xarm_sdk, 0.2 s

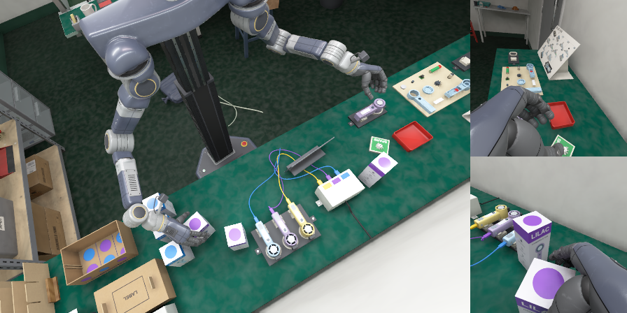R 445 -339 150, -7 50 -86, 99 15 0, 96, tips 15 -12 123, 21 106 124, 4 106 125, -13 107 122, -29 105 102. L 475 499 307, 71 -6 -71, -8 -100 0, 37, tips 15 -20 124, 21 -73 125, 4 -73 125, -13 -73 122, -28 -76 109. Base. Camera 739 -220 1111, -42 16 -90, 56 82 -12
right.set_servo_cartesian([444.5, -339.5, 150.5, 179.7, -30.6, 99.0])
right.set_gripper_position(850)
right.move_thumb(15.1, -12.4, 122.9)
right.move_index(20.7, 105.8, 123.9)
right.move_middle(3.7, 105.8, 125.0)
right.move_ring(-12.5, 106.9, 121.6)
right.move_little(-28.5, 104.6, 102.0)
left.set_servo_cartesian([474.5, 498.7, 307.1, 179.7, -45.1, -4.1])
left.set_gripper_position(331)
left.move_thumb(15.2, -20.5, 124.2)
left.move_index(20.8, -72.8, 125.4)
left.move_middle(4.3, -72.9, 125.1)
left.move_ring(-12.6, -73.4, 121.7)
left.move_little(-27.8, -75.8, 109.0)
base.move(0.0, 0.0, 0.0)

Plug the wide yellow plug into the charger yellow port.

right.set_servo_cartesian([443.7, -337.7, 146.2, 179.7, -30.5, 99.0])
right.move_thumb(15.0, -12.2, 122.9)
right.move_index(20.7, 105.9, 124.2)
right.move_middle(3.7, 106.0, 125.0)
right.move_ring(-12.7, 106.4, 121.3)
right.move_little(-28.1, 104.0, 102.3)
left.set_servo_cartesian([474.5, 498.4, 307.3, 179.7, -45.2, -4.1])
left.set_gripper_position(335)
left.move_thumb(15.1, -19.8, 124.1)
left.move_index(20.9, -72.7, 124.9)
left.move_middle(4.3, -72.8, 125.0)
left.move_little(-27.5, -75.9, 108.8)
